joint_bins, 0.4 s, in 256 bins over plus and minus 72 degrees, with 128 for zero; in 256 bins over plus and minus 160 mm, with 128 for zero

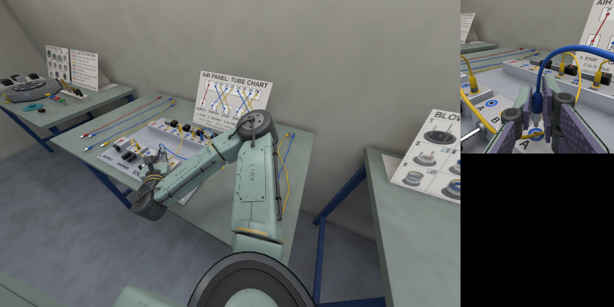R joints -4 103 -113 134 5 -102 -63, 578 425 926, 86 50 -9, 50 -86 1, 11. Torso joints 620. Base. Camera 234 25 1354, 69 21 -69, 30 -95 0

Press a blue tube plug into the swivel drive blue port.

128 128 128 128 128 128 128 1 128 128 128 128
